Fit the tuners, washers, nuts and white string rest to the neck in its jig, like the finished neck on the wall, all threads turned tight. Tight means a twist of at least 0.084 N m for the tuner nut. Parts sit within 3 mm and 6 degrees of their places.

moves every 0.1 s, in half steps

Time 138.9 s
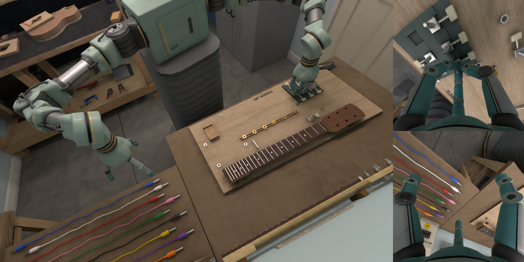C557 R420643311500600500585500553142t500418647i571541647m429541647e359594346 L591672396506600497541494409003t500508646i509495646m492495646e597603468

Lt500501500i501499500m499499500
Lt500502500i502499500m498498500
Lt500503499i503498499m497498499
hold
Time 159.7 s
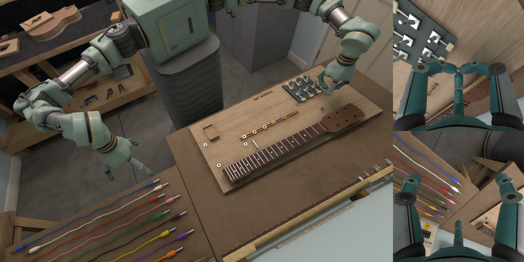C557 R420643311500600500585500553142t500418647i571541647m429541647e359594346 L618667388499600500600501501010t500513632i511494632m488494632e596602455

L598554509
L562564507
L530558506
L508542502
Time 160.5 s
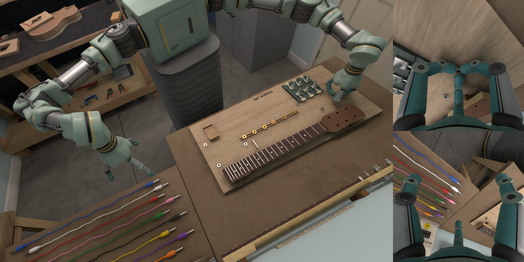C557 R420643311500600500585500553142t500418647i571541647m429541647e359594346 L629681389500600500600500501010t500513632i511494632m488494632e593609449

L498502502
hold
hold
hold
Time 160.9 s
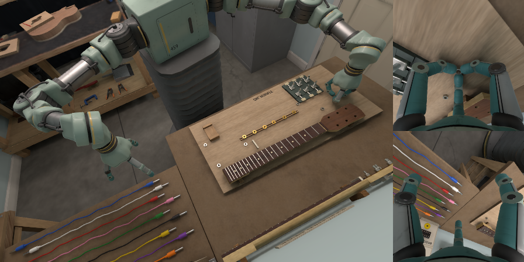C557 R420643311500600500585500553142t500418647i571541647m429541647e359594346 L629681388500600500600500501010t500513632i511494632m488494632e593609448

hold
hold
hold
L496498502m501501500
hold
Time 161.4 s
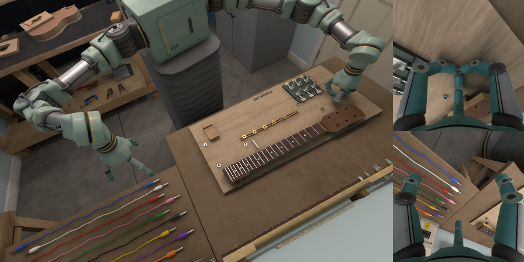C557 R420643311500600500585500553142t500418647i571541647m429541647e359594346 L628681388500600500600500501010t500513632i511494632m488494632e593609448

hold
hold
hold
Lt500499500i500501500m501500500
Lt500501500i501500500m499500500
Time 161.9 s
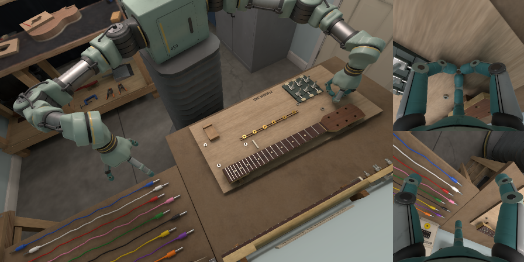C557 R420643311500600500585500553142t500418647i571541647m429541647e359594346 L628681388500600500600500501010t500513632i511494632m488494632e593609449

Lt500502500i502499500m498499500
Lt500503500i503498500m497498500
hold
hold
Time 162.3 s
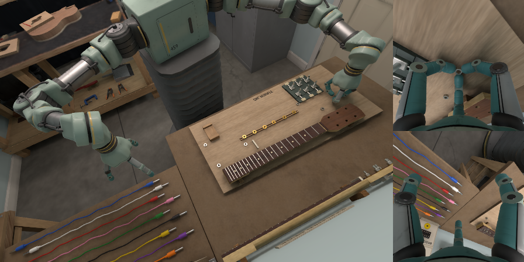C557 R420643311500600500585500553142t500418647i571541647m429541647e359594346 L628681388500600500600500501016t500515632i514493632m486493632e593609449

Lt500501500
L498496502t500501500
L498490502
L498480502t500504500i503498500m496498500
L500466504t500513501i511494500m489493500
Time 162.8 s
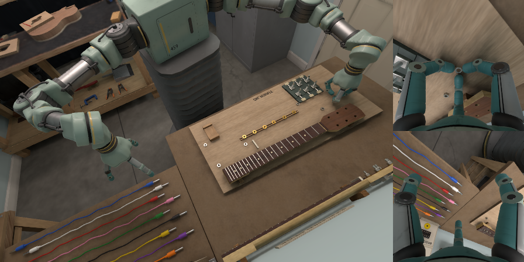C557 R420643311500600500585500553142t500418647i571541647m429541647e359594346 L628680388500600500600500501021t500518632i516491632m484491632e593609449

L496454502t500517504i518490507m483489507
L478448497500502500500t500520511i522487514m482489512
L457450488500506500500t500526513i520488512m478487513
L431464480500510500500i516490508m484491508
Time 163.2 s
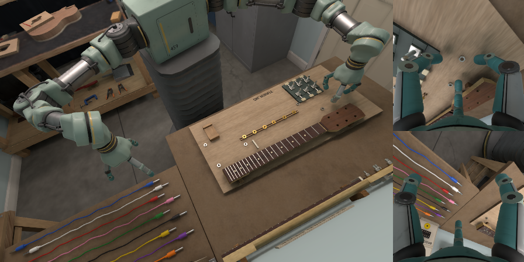C557 R420643311500600500585500553142t500418647i571541647m429541647e359594346 L624672387500600500600500499075t500546645i539478645m461477645e594604451

L415478472500514500500
L403488469500514500500
L401490469500514500500i501499500
L401490469500514502500
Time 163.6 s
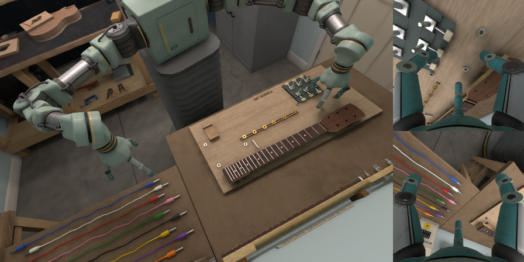C557 R420643311500600500585500553142t500418647i571541647m429541647e359594346 L608670382501600500600499491090t500553647i546474647m455474647e595603451

L405490469500514502500
L415492472500512502500
L427494476500510500500
L447498485500508500500
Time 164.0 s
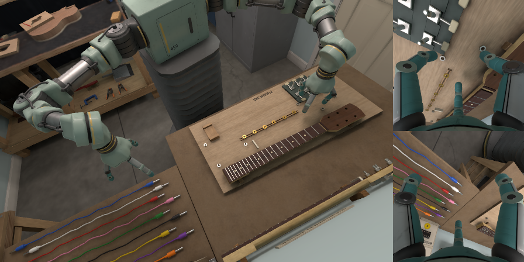C557 R420643311500600500585500553142t500418647i571541647m429541647e359594346 L594669377500600500599500484090t500553647i546474647m455474647e593603448

L462500490
L480500497
hold
hold
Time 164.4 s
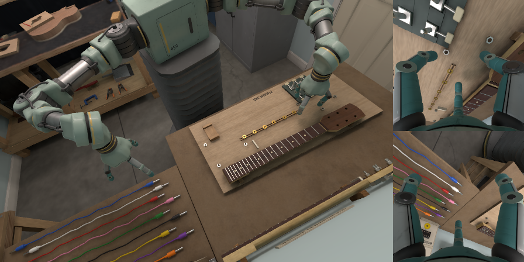C557 R420643311500600500585500553142t500418647i571541647m429541647e359594346 L590669376500600500598500482090t500553647i546474647m455474647e593604446

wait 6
L502498502
hold
hold
hold
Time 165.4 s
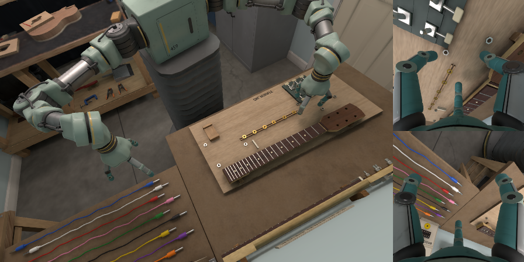C557 R420643311500600500585500553142t500418647i571541647m429541647e359594346 L591669375500600500598500482090t500553647i546474647m455474647e593604446

L500512502
L500526500498502500500
L500536500
L500534502
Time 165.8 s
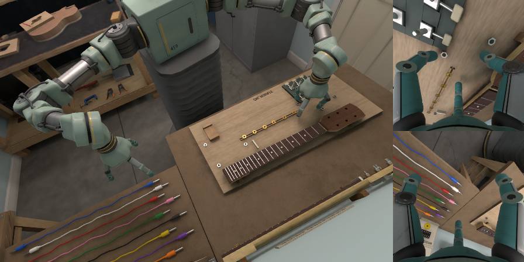C557 R420643311500600500585500553142t500418647i571541647m429541647e359594346 L591674375500600500598500481090t500553647i546474647m455474647e593606446

L500526502
L500518502
L500512502
hold
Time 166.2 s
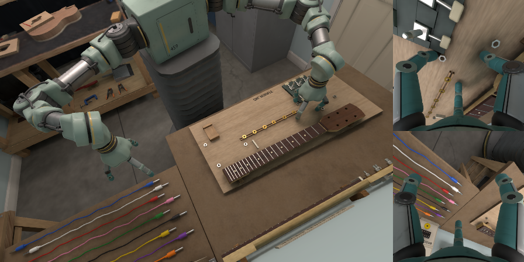C557 R420643311500600500585500553142t500418647i571541647m429541647e359594346 L591677375500600500598500481090t500553647i546474647m455474647e592608446

L500502500
L502500496
L505500490
L507498486
